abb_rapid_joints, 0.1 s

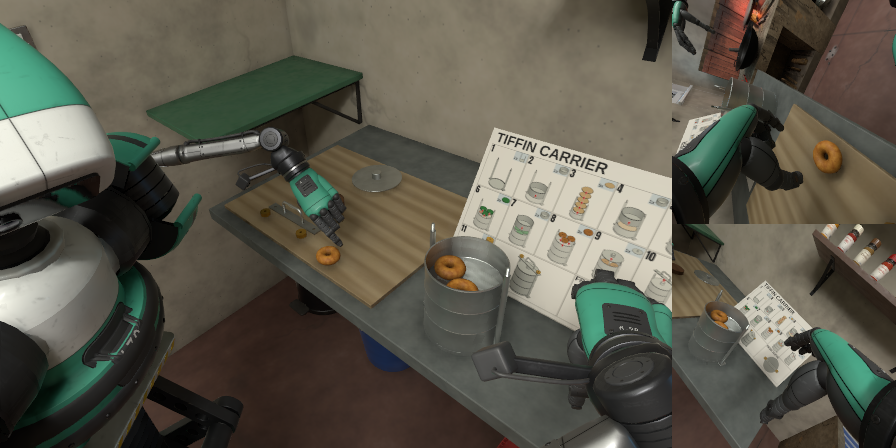R joints 84 7 -37 48 88 -75 -50, 651 38 277, 8 38 -92, 20 90 39, 96, tips 15 -12 123, 21 106 124, 4 106 125, -13 107 122, -28 104 102. L joints 118 140 -111 130 104 -62 -79, 286 442 103, 32 17 -93, -53 85 -3, 47, tips 15 -5 124, 15 -89 125, 7 -43 74, -10 -40 66, -22 -39 59. Torso joints 235. Base. Camera 483 -313 706, -19 78 -60, 98 16 -10
T_ROB_R: MoveAbsJ [83.7,6.8,-36.7,48.2,87.7,-75.2,-50.0], vmax, fine, tool0;
T_ROB_R: g_MoveTo 96.0;
T_ROB_R: Set_thumb [15.0,-12.1,123.0];
T_ROB_R: Set_index [21.1,105.7,124.2];
T_ROB_R: Set_middle [4.0,106.3,125.3];
T_ROB_R: Set_ring [-12.5,106.7,121.6];
T_ROB_R: Set_little [-28.1,104.4,102.2];
T_ROB_L: MoveAbsJ [117.8,139.9,-110.5,129.6,104.5,-62.4,-79.5], vmax, fine, tool0;
T_ROB_L: g_MoveTo 46.6;
T_ROB_L: Set_thumb [14.8,-4.6,124.1];
T_ROB_L: Set_index [14.7,-89.2,125.4];
T_ROB_L: Set_middle [6.6,-43.4,74.2];
T_ROB_L: Set_ring [-9.8,-40.1,66.0];
T_ROB_L: Set_little [-21.7,-38.9,59.4];
Set_torso [234.7];
Set_base [0.0,0.0,0.0];

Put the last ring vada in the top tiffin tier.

T_ROB_R: MoveAbsJ [83.8,6.7,-36.7,47.9,87.7,-75.2,-50.2], vmax, fine, tool0;
T_ROB_R: Set_thumb [14.9,-12.0,123.1];
T_ROB_R: Set_index [21.1,105.6,124.3];
T_ROB_R: Set_ring [-12.6,106.7,121.6];
T_ROB_L: MoveAbsJ [112.6,141.5,-112.1,128.0,107.3,-58.3,-92.0], vmax, fine, tool0;
T_ROB_L: g_MoveTo 47.1;
T_ROB_L: Set_thumb [14.8,-4.0,124.1];
T_ROB_L: Set_index [14.8,-89.3,125.4];
T_ROB_L: Set_middle [6.6,-43.6,73.8];
T_ROB_L: Set_ring [-9.8,-40.3,65.8];
T_ROB_L: Set_little [-21.5,-38.9,59.4];
